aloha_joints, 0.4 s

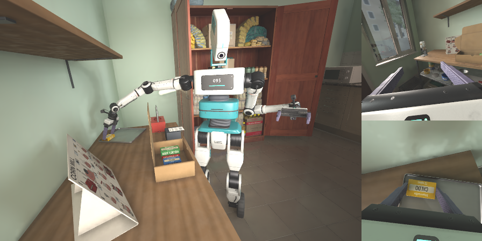R joints 46 87 -82 46 -84 45 48, 264 -864 812, 5 -40 -91, -99 -13 0, 95. L joints -40 -7 77 123 123 -82 102, 216 423 992, 95 -29 -7, -29 -96 -3, 128. Torso joints 376. Base. Camera 1228 134 1296, -90 -33 -30, -33 94 -6
[-0.704, -0.115, 1.352, 2.139, 2.146, -1.434, 1.776, 1.00, 0.804, 1.517, -1.439, 0.808, -1.469, 0.780, 0.831, 0.74, 0.376, 0.000, 0.000, 0.000]

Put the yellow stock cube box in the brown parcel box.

[-0.704, -0.114, 1.352, 2.138, 2.147, -1.435, 1.775, 1.00, 0.810, 1.527, -1.434, 0.821, -1.480, 0.789, 0.837, 0.71, 0.376, 0.000, 0.000, 0.000]
